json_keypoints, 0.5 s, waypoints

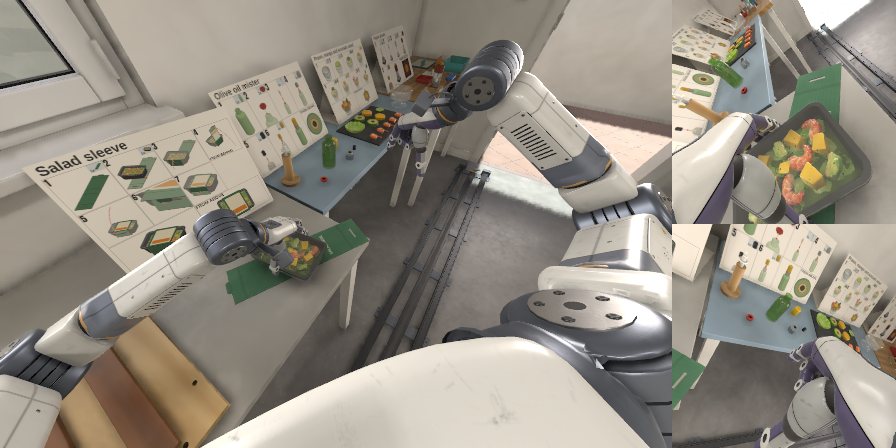R 489 -369 1000, 0 0 -100, 100 8 0, 72, tips 15 -12 123, 15 105 124, 6 44 74, -10 40 66, -21 39 60. L 462 -50 826, 4 -5 -100, -64 76 -7, 96, tips 16 16 121, 21 -113 121, 4 -108 123, -13 -110 119, -28 -102 104. Base. Camera 121 -31 1306, 60 -26 -76, -40 -92 0
{"right": {"points": [488.8, -369.1, 1119.9, 443.0, -372.2, 999.9, 534.6, -365.1, 999.9], "thumb": [15.1, -12.3, 123.0], "index": [15.0, 105.4, 123.6], "middle": [6.1, 43.8, 74.4], "ring": [-10.0, 39.7, 66.5], "little": [-21.5, 38.8, 59.9]}, "left": {"points": [457.7, -43.6, 946.2, 425.0, -5.6, 822.7, 499.6, -94.1, 830.3], "thumb": [15.6, 15.7, 120.6], "index": [21.3, -113.1, 121.0], "middle": [3.8, -108.2, 123.4], "ring": [-12.5, -110.3, 118.8], "little": [-27.8, -101.8, 103.5]}, "base": [0.0, 0.0, 0.000]}

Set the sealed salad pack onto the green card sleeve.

{"right": {"points": [488.8, -369.1, 1120.0, 443.1, -372.2, 1000.0, 534.6, -365.1, 1000.0], "thumb": [14.9, -12.0, 123.1], "index": [15.4, 105.7, 124.2], "middle": [6.1, 43.8, 74.3], "ring": [-9.9, 40.4, 65.8], "little": [-21.4, 38.9, 59.6]}, "left": {"points": [458.4, -45.0, 964.2, 425.6, -6.6, 840.8, 500.2, -95.1, 848.0], "thumb": [14.7, 8.1, 122.3], "index": [20.3, -92.8, 127.2], "middle": [3.9, -104.7, 123.8], "ring": [-12.5, -109.7, 119.0], "little": [-27.8, -102.5, 103.4]}, "base": [0.1, -0.1, 0.000]}
